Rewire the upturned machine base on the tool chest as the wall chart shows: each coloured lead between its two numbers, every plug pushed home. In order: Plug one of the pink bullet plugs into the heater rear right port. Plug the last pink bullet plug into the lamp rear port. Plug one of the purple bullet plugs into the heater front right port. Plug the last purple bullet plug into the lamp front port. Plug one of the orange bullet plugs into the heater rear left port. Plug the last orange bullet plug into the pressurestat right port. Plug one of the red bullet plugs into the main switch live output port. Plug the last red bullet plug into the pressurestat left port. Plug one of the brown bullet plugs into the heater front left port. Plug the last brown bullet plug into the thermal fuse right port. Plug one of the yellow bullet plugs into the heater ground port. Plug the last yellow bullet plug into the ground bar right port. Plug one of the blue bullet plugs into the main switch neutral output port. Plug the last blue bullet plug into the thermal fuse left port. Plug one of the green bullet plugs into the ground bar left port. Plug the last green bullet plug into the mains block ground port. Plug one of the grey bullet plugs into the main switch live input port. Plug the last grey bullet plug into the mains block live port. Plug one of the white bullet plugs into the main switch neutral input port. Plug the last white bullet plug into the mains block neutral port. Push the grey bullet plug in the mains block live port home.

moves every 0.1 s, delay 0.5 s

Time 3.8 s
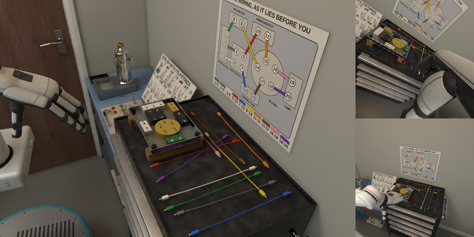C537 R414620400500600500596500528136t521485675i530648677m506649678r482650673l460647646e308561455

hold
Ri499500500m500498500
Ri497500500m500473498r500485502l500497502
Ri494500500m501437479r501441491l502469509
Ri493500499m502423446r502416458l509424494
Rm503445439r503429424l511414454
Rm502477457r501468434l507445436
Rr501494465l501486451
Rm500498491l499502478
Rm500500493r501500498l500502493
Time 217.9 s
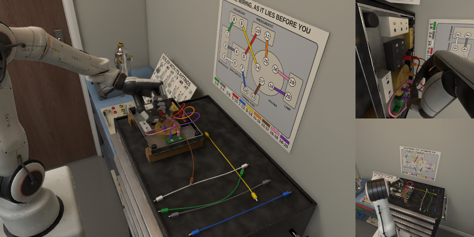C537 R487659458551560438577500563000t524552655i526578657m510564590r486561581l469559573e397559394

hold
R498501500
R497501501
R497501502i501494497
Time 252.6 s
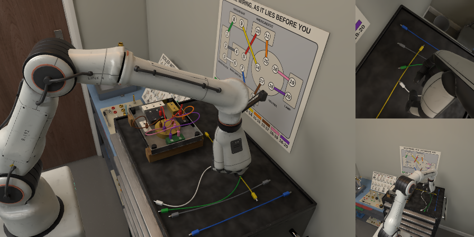C537 R539666420484577562533563430008t524545655i525588657m509562605r486557594l469555584e434569386

R507505493496489476500
R507506494493489476500
R506508495489491479500
R506510496487493481500
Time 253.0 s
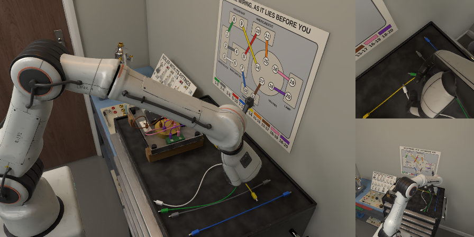C537 R544668417481570569576554465008t524545655i525588657m509562605r486557594l469555584e432568381

R505510497487494483500
R503517497488495488500
R501522498490497494500
R500517500494499498500
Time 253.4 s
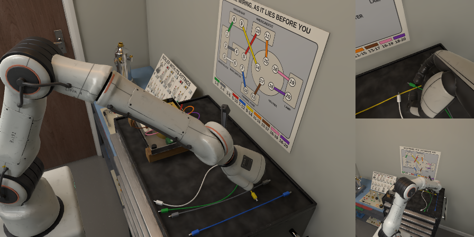C537 R549671414495580560596522480008t524545655i525588657m509562605r486557594l469555584e428566379

hold
R499499500500500500500
hold
hold
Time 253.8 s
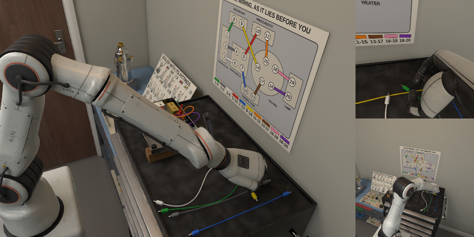C537 R552677411508589544599498487008t524545655i525588657m509562605r486557594l469555584e427565380

hold
hold
hold
R499499501
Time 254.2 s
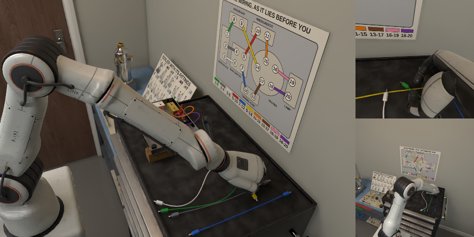C537 R552680411508591541599497488008t524545655i525588657m509562605r486557594l469555584e428566381

hold
hold
hold
hold
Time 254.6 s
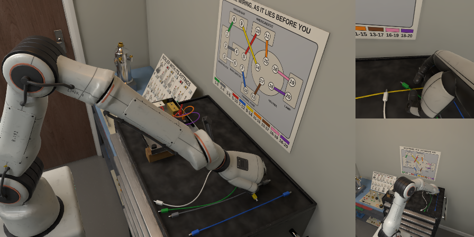C537 R552680411508591542599497488008t524545655i525588657m509562605r486557594l469555584e428566381

hold
hold
hold
hold
